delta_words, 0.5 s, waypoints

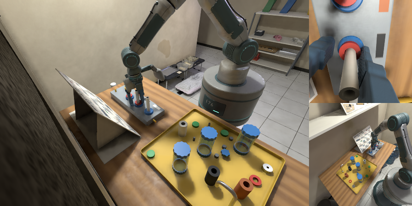R -95 506 641, 9 100 4, 91 -10 41, 45. Base. Camera 569, -3 64 77, 100 4 0

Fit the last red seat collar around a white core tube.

R right 8 up 100 near 2 tipaway 0
